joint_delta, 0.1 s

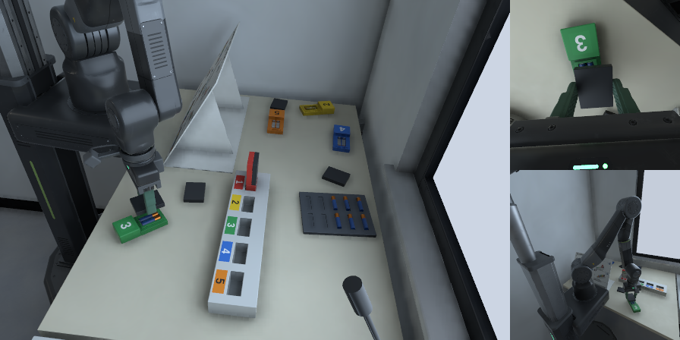R joints 37 50 119 2 11 100, 273 -242 64, 0 1 -100, -66 75 0, 49. Torso joints 536. Base. Camera 593 -806 675, -11 76 -64, 98 19 5

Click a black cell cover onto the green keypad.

R514522484484491466490 B500500500
